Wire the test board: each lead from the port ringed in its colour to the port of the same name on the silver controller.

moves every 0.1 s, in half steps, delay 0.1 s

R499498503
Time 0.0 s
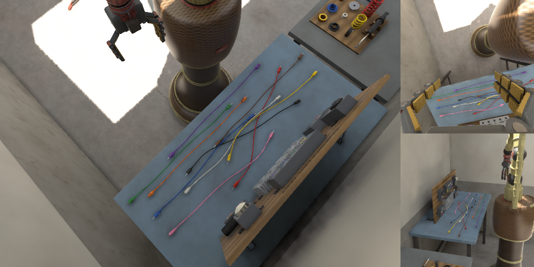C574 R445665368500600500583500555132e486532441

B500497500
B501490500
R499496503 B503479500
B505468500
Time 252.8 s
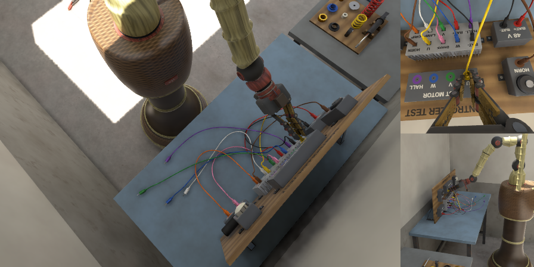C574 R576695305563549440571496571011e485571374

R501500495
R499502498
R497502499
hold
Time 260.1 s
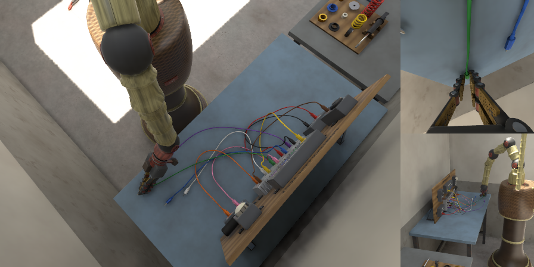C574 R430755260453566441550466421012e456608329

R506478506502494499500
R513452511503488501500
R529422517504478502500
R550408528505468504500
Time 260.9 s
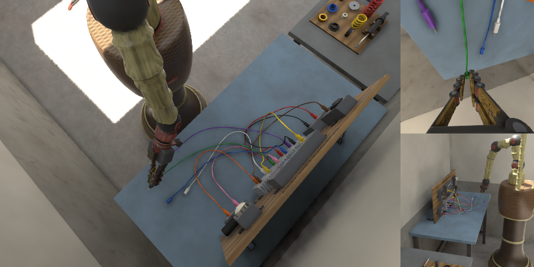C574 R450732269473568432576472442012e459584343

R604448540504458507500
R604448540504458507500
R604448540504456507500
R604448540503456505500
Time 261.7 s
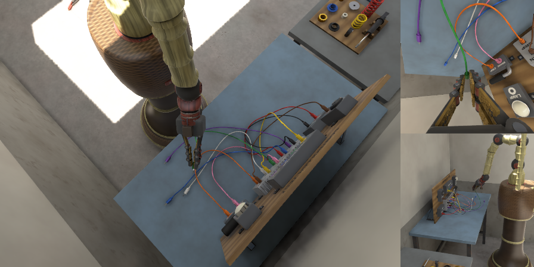C574 R492712285507569428598483493012e468565361

R605448539500456507500
R605448539499456505500
R604448540499456505500
R605446539500456507500
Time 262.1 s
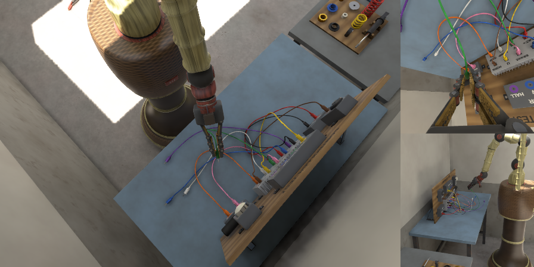C574 R513702293523569432597489522012e469557369

R605448539500456507500
R607448538499456505500
R610454534498456504500
R613460528496458505500
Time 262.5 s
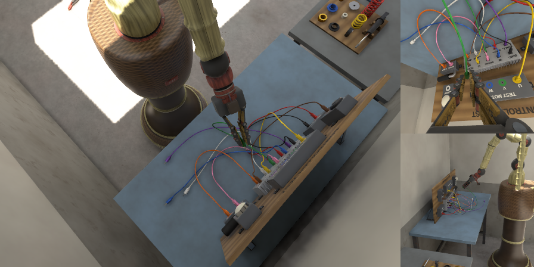C574 R535693301539570440587494549012e471551374

R616478514496458505500
R616496498496460505500
R597514483498470504500
R574520479498482501500
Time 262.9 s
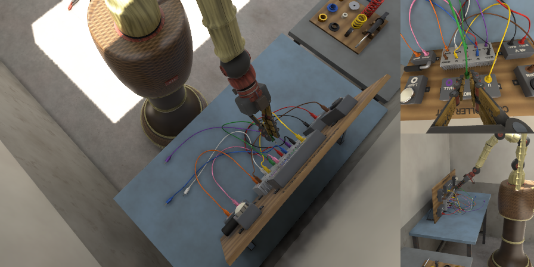C574 R557692301549571449572499569012e477555372

R541514487
R514504496
hold
hold
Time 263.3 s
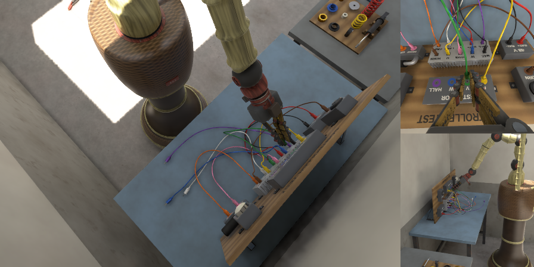C574 R562694300551570451570499572012e480558370

hold
hold
hold
R496496498
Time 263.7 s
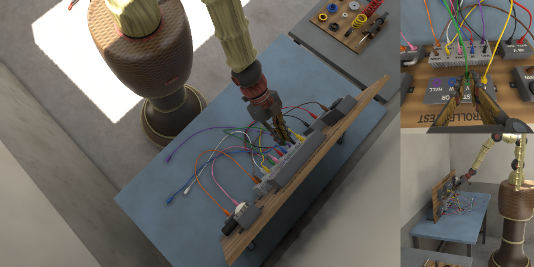C574 R562695300551570451570499572012e480558369

hold
hold
hold
hold
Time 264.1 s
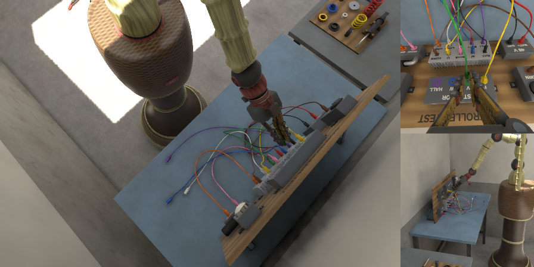C574 R562694299551570451570499572012e480558369

R506496491
R514496485
R517496482
R512496486
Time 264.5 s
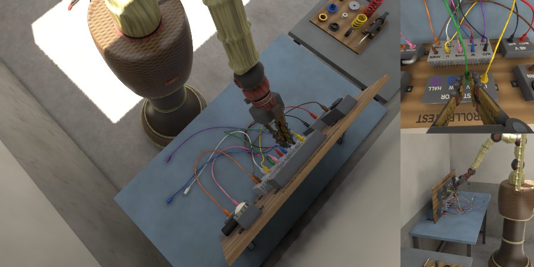C574 R565694297551570451570499572012e482559368

R511494487
R507492489
R506492491499500498500
hold
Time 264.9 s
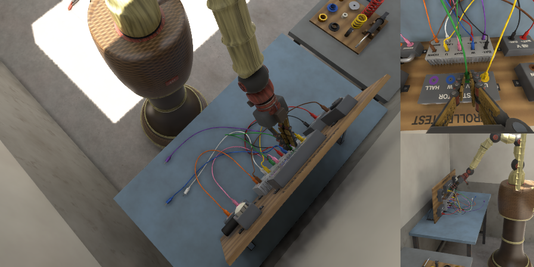C574 R567694295551571451570499572012e483559367

hold
hold
R499494498487500487500
R497496499477500474500
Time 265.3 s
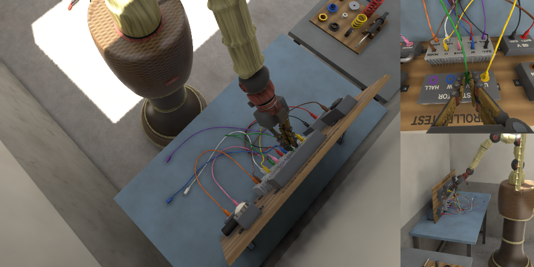C574 R567694295553569450570499572012e483560367

R497496499471500468500
R500490496475500473500
R508486490483502484500
R514482485493502492500
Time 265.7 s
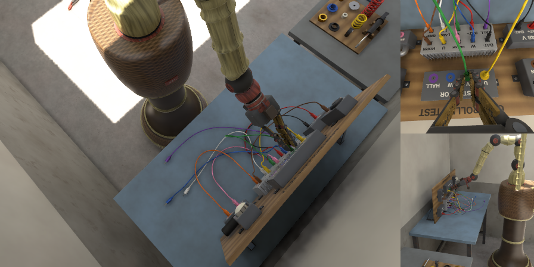C574 R566695295563549440569498572012e483568367

R516484483
R514490485
R514492485
R514494485
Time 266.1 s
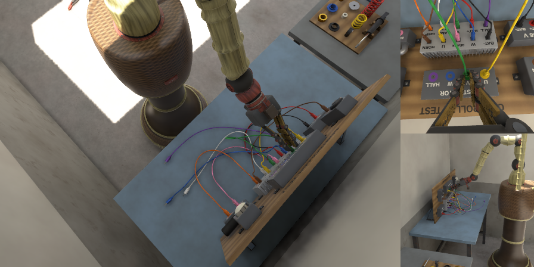C574 R567694295563549440570498571011e484568367

R508496490
R503498493
R499498498
R495500503
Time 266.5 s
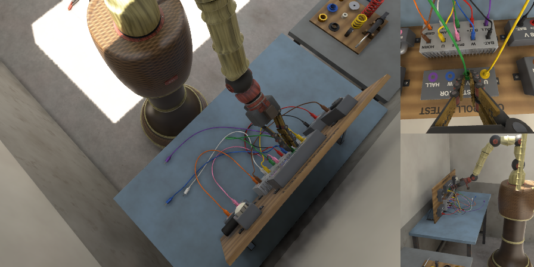C574 R567695295563548439570498572011e484569367

hold
hold
hold
R495498503500500500512
hold
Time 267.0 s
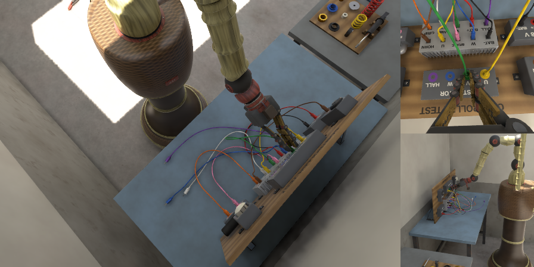C574 R567695295564547439570498572011e484569367

hold
hold
hold
R497496499
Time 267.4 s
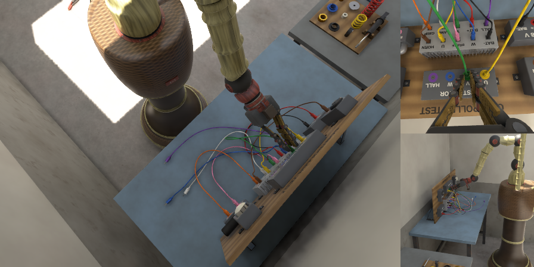C574 R567695295564547439570498571017e484569367

hold
hold
R486490511
R465482531
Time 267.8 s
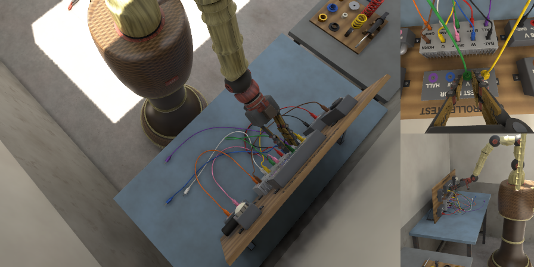C574 R567695295564547439570498572024e483568367

R441468550502504499500
R420458560503512498500
R405450551503522498500
R395452531504532495500
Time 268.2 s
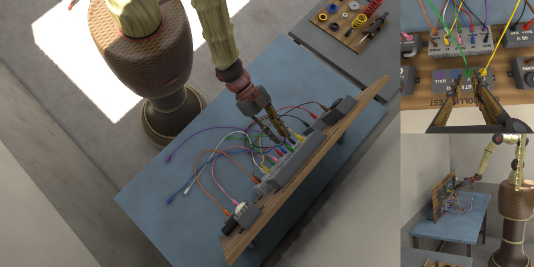C574 R555689305561548437573497568024e475559376

R392470500506540494500
R391504470506542494500
R396534451507544496500
R399550442509544495500
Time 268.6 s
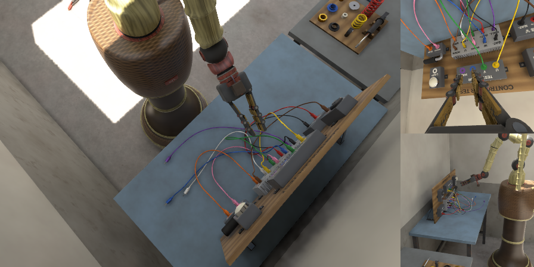C574 R534686304545549425588491547024e470556378

R404554441508544493500
R404556441508544493500
R404558441508544493500
R405558440508544493500
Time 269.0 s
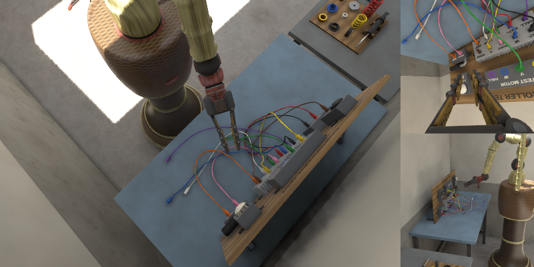C574 R515697291524552418597485519024e473563369

R405560440508542493500
R405558440506542491500
R405558440506542491500
R405558440507542489500
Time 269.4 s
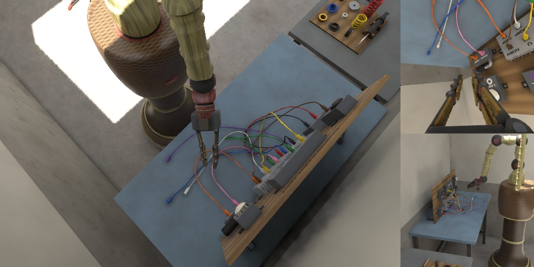C574 R497709279504555417597479490024e474572358

R407558439507542489500
R407558439507540489500
R407560439507540489500
R408564441506540487500
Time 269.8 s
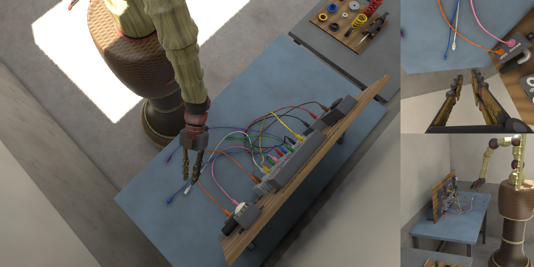C574 R479722267486560421589473463024e471581346

R417572445506540487500
R427580449503538486500
R442582458504532488500
R459578471501524490500
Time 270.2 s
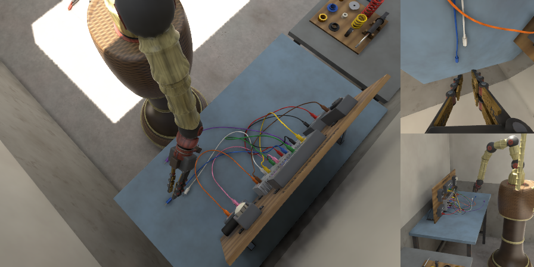C574 R464737255471565429574468440024e468594334

R479556485501514495500
R491528496501506497500
hold
hold
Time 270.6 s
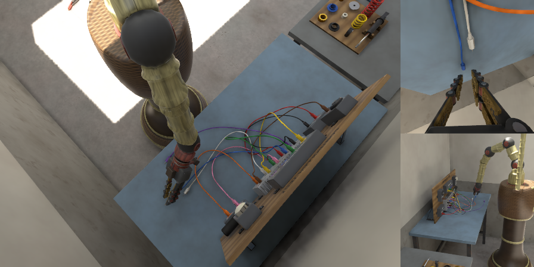C574 R460747252467567433567466434024e468601330

R499498503
hold
hold
hold
